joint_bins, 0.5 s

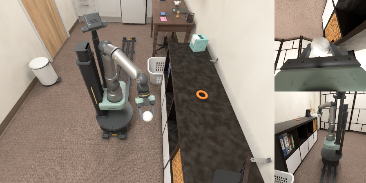R joints 25 -4 -24 105 -26 45 39, 313 -427 848, 16 -62 -77, 97 25 0, 63. Torso joints 125. Base. Camera 249 -884 1603, 0 65 -76, 100 0 0

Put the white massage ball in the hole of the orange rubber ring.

105 125 147 114 150 136 92 123 128 128 128 128
